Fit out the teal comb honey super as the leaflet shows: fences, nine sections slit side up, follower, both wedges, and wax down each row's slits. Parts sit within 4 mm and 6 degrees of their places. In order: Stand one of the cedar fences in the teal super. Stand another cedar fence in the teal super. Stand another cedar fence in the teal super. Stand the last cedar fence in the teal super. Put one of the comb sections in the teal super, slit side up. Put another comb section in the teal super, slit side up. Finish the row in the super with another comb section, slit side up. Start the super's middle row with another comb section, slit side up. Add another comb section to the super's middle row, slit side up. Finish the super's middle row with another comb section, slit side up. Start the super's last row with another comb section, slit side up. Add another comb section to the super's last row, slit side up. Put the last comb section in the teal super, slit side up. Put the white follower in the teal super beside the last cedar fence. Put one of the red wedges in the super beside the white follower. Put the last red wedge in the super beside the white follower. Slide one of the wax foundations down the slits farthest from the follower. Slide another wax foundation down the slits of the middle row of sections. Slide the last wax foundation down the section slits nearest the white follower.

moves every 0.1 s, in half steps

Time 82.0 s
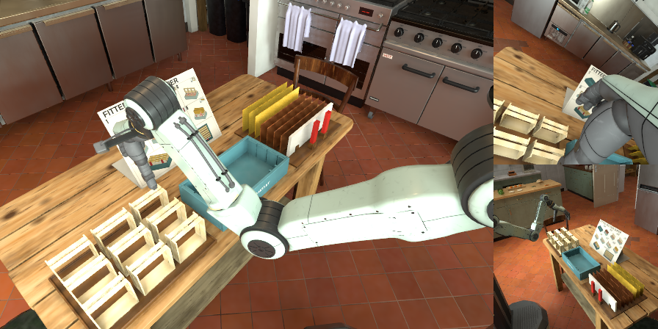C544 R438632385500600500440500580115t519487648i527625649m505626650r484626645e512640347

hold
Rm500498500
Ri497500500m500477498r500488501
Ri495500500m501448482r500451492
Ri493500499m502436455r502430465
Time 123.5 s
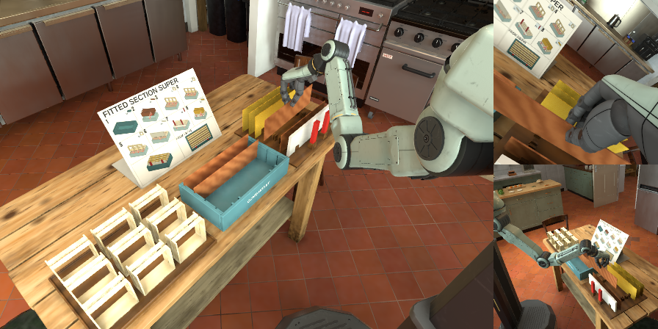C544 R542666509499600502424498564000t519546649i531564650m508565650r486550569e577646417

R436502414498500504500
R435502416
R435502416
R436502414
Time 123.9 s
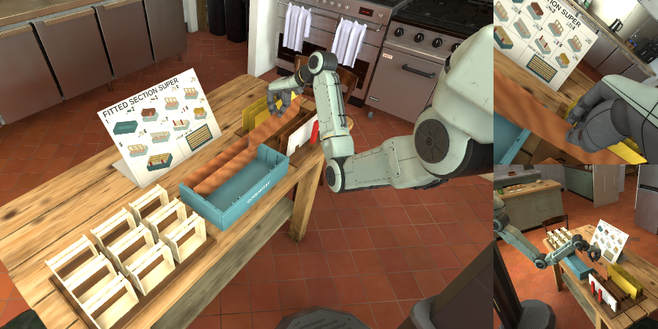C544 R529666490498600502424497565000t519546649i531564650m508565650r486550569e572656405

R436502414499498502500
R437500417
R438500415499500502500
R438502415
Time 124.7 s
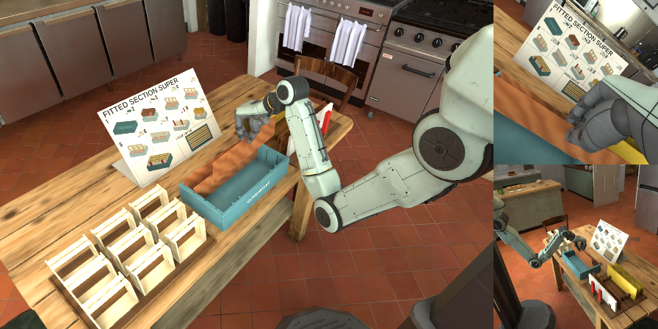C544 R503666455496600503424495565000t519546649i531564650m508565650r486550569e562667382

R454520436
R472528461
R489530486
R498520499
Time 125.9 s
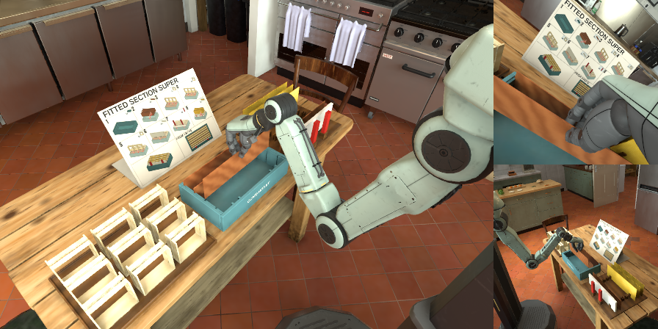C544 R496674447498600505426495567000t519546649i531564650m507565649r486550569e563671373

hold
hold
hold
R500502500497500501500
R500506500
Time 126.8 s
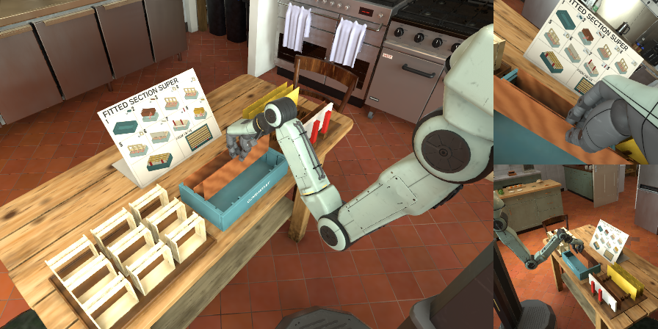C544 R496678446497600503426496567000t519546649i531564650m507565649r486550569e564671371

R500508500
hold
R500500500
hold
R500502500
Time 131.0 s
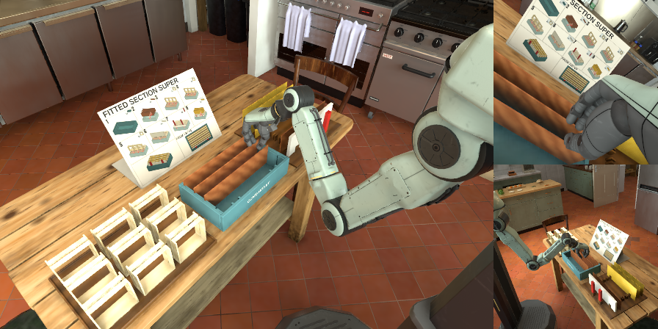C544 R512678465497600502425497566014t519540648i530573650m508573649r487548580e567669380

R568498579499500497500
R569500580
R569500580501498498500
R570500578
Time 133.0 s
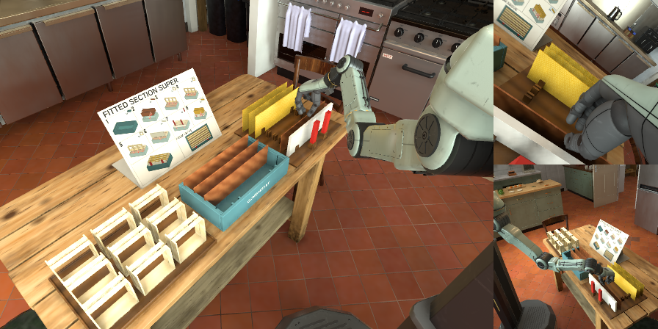C544 R564685524499600501424499565014t519540648i530573650m508573649r487548580e587640423

R496522504
R496530503
R499530502
R497524501
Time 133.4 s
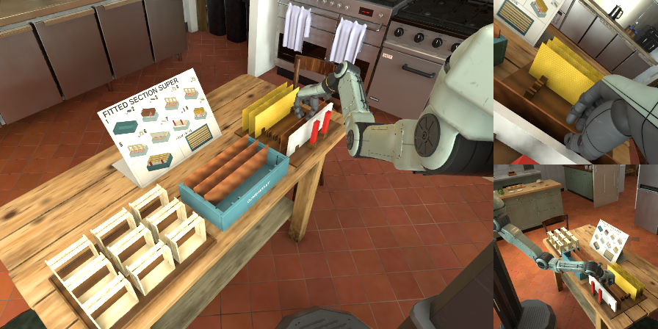C544 R563691524499600501424499564014t519540648i530573650m508573649r487548580e587640423

R496512503
hold
hold
hold
R504500497t500502500i500495499m500497500
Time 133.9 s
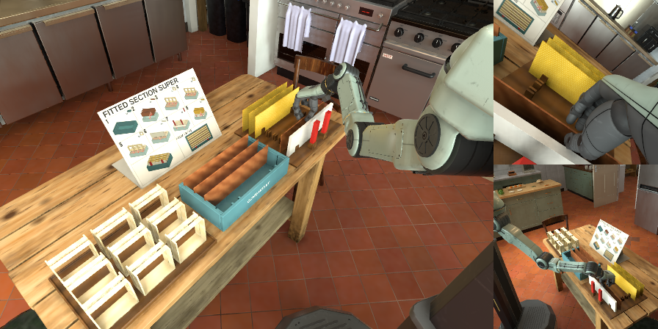C544 R563693525499600501424499565014t519540648i530573650m508573649r487548580e586640423

R504500496t500503501i500494500m500496501
R504502496i500494500m500495501
R504500496t500504500i500495500m500495500
Rt500505500i500494500m500494500
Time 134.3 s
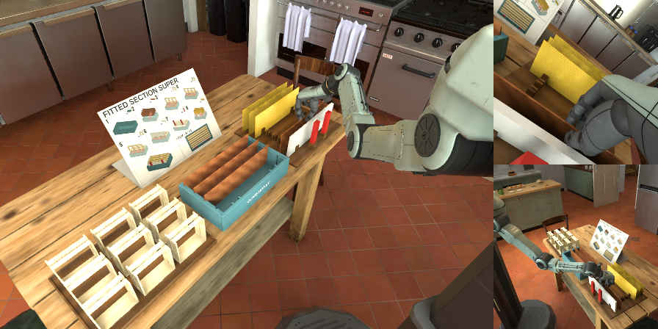C544 R564693524499600501424499565004t519543649i530566650m508567650r487548580e587641422

Rt500505500m500494500
Rt500501500i500498500m500499500
Rt500504498i499498498m499499498r500500499
Rt501507497i499497498m499498498r500500496
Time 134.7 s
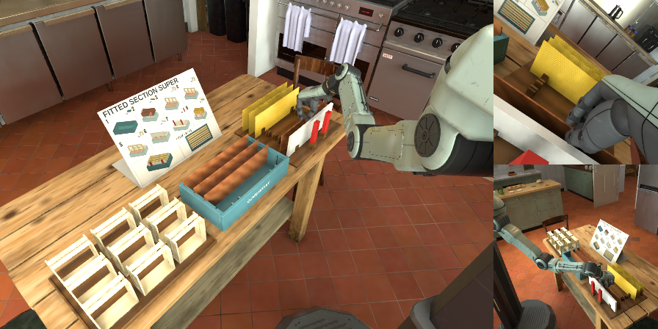C544 R564693524499600501424499565000t519545649i531564651m508564650r487548580e587641422

hold
R500498500t501507498i500496499m500496499r500500496
R500486500r500500497
R500468500i499495499r500500497
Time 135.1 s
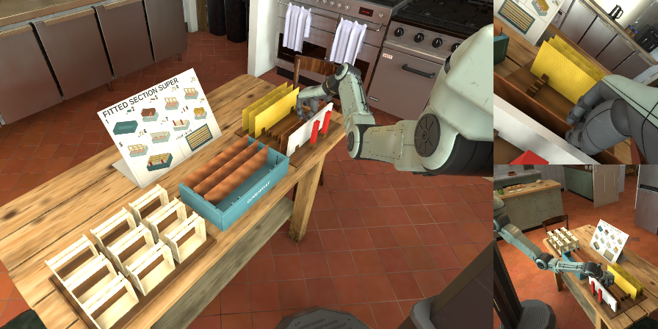C544 R564692524499600501424499565000t520546648i531564650m508564650r487548575e587641422

R500444500r500501497
R498426499
R494412490r500501497
R485410477
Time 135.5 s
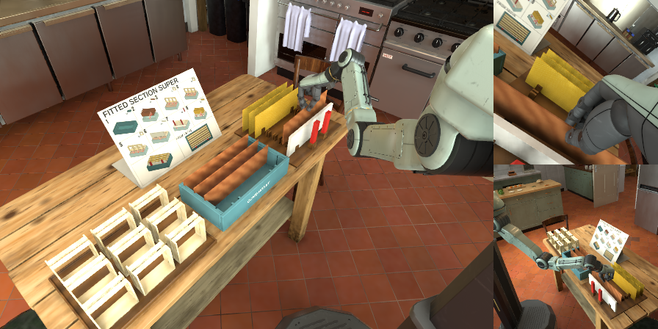C544 R563676523499600501424498565000t519545649i531563650m508564650r487550571e587640423

R468432452
R452460431r500501499
R442482419
R440494414
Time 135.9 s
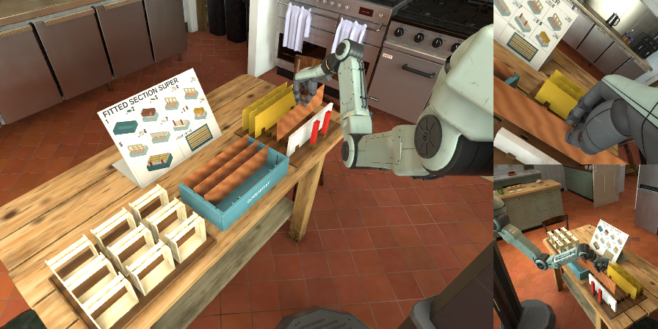C544 R554666510499600502424498565000t519545649i531563650m508564650r487551569e582648416

R439502413
R439502413498500504500
R440502411
R438504410
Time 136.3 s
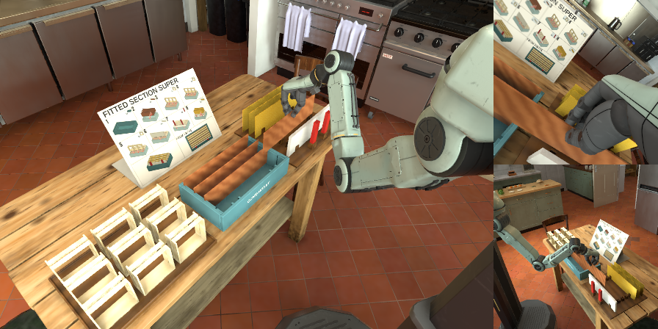C544 R543665493498600502424497565000t519545649i531563650m508564650r487551569e577658403

R437502412499498502500
R439502413
R440502411
R440502411
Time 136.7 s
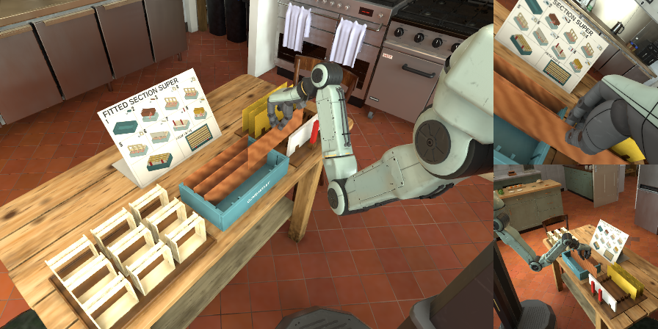C544 R528666471497600503424496565000t519545649i531563650m508564650r487551569e572665391

R440502411499500502500
R439502413
R440500414499500502500
R442502415
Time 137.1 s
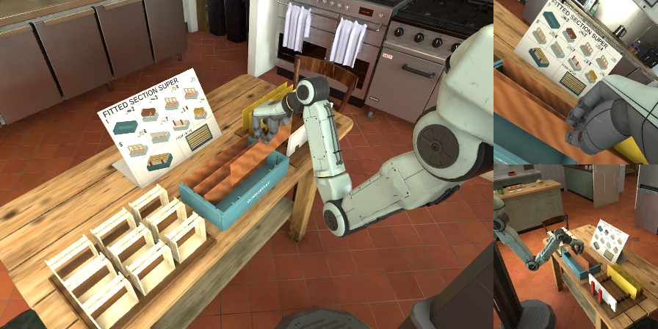C544 R515666452497600503424495565000t519545649i531563650m508564650r487551569e568670378

R448510422499498502500
R456518437
R473526464
R491530487
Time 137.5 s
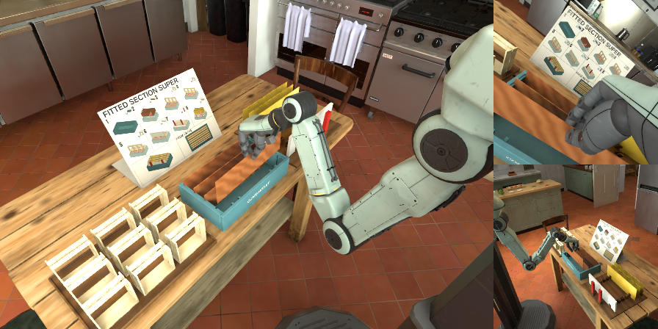C544 R505669439496600504424495565000t519545649i531563650m508564650r487551569e568673369

R500520500
R502508501
hold
hold
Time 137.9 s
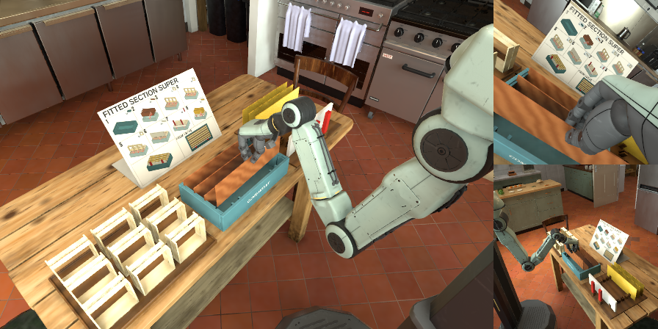C544 R505672438496600503424495564000t519545649i531563650m508564650r487551569e569673367

hold
R499500502502502501500
R499504502
R500508500503502504500
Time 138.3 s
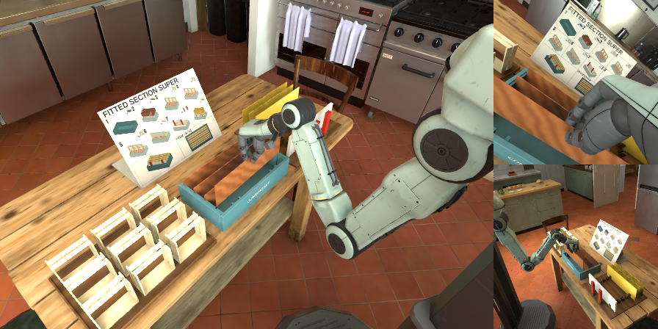C544 R505672439495600504424494565000t519545649i531563650m508564650r487551569e569673366

R501510498
R501508498502502501500
R500504500
hold
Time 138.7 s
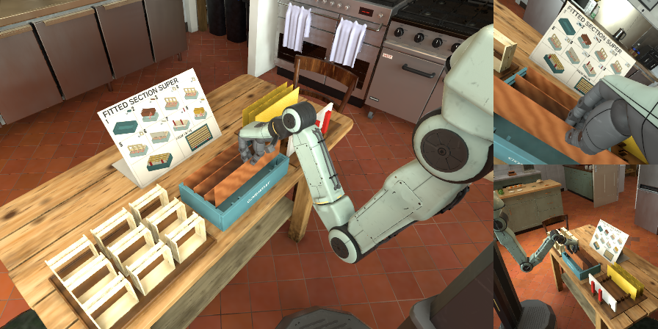C544 R505674439494600505425492566000t519545649i531563650m508564650r487551569e571674364

hold
R500502500
R500506500
R500512500
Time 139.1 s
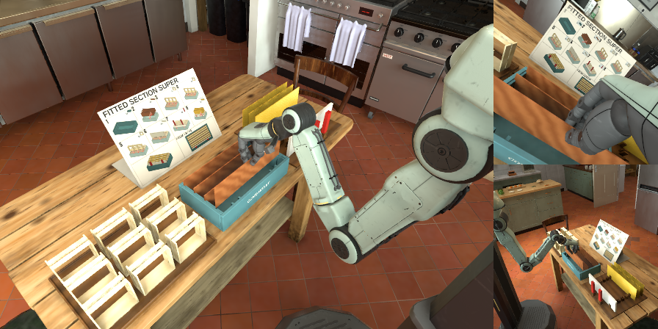C544 R505675439494600505425492566000t519545649i531563650m508564650r487551569e571674364

R500516500
R500516500
R500516500
hold
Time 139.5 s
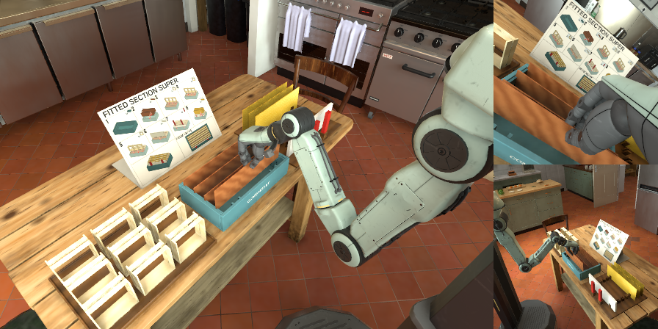C544 R505679439494600505425492566000t519545649i531563650m508564650r487551569e572675362

hold
hold
R500512500
R500528500
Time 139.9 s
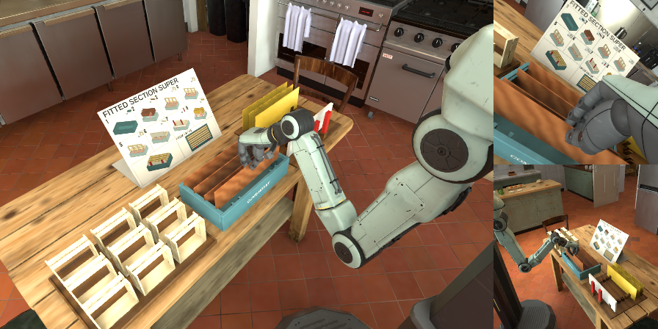C544 R505681439494600505425492566000t519545649i531563650m508564650r487551569e572675361

R501544498502502501500
R501554498
R501546498
R500534500
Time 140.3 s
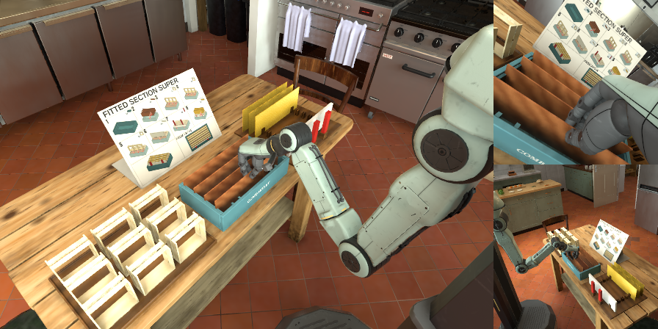C544 R505691439494600506426492567000t519545649i531563650m508564650r487551569e576676356

R500522500
R500512500
R500504500
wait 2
Rt500503499i500498499m500499499
Rt499500500i500499500m500499500
Rt500499500i500501500m500501500
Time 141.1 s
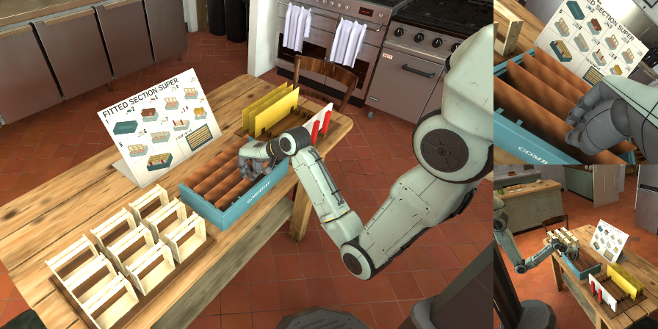C544 R505693439494600506426491566001t519544649i531563651m508564650r487551569e577676354

hold
Rt500499500i500502500m500502500
hold
Rt500495500i500505500m500505500r500500501
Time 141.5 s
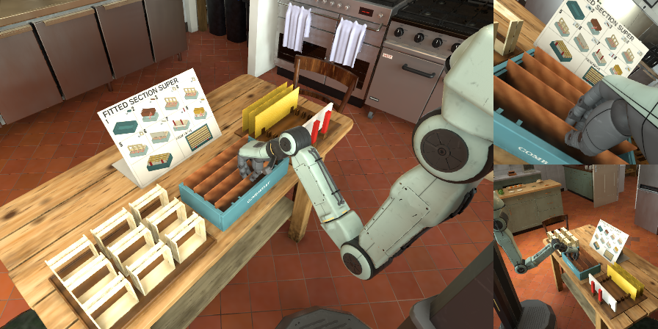C544 R505693439494600506426491567003t519543649i531565651m508566650r487551569e577676354

Rt500493500i500509500m500508500r500499505
Rt500495500r500499506
Rt500499500i500505500r500499506
Rr500499505
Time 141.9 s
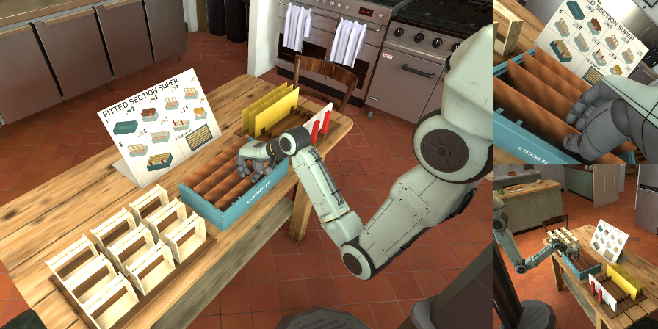C544 R505693439494600506426491566017t519538649i531574650m508574650r487549576e577676354

Rr500499504
hold
hold
R502486501t500498500i500502500m500503500r500500501
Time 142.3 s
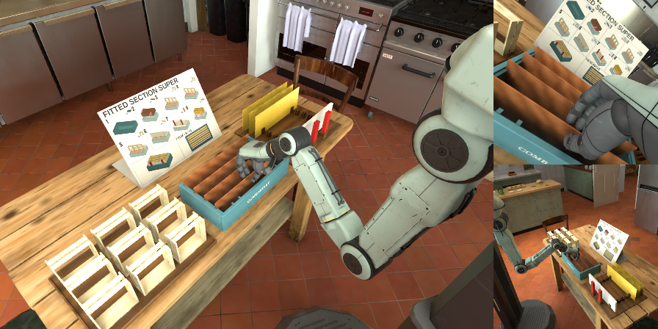C544 R505693439494600506426492566016t519538649i531574650m508574650r487549579e577676354

R500468500t500494500i500506500m500506500
R496446498t500491500i500509500m500509500
R486432493t500489500i500511500m500510500
R453442483498498499500t500491500i500509500m500508500
